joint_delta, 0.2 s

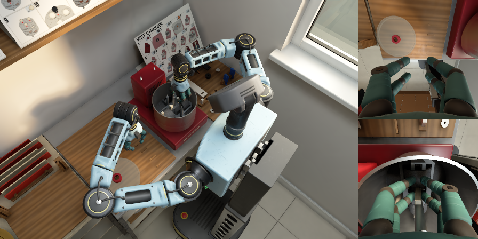R joints 92 51 -91 116 96 -89 -110, 407 -157 192, -7 5 -100, -99 8 7, 7, tips 19 -12 131, 19 11 131, -19 11 131, -19 -12 131. L joints 107 58 -89 124 -74 98 -28, 376 186 279, 0 0 -100, -9 -100 0, 31, tips 19 24 131, 19 -23 131, -19 -23 131, -19 23 131. Torso joints 754. Base. Camera -90 482 1311, 32 -41 -85, -78 -63 1

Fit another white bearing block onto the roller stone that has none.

R500500500500500500500516t500492500i500509500m500500498r500501496 L500500500500500500500499i500500500m500500500r500500500 B500500500
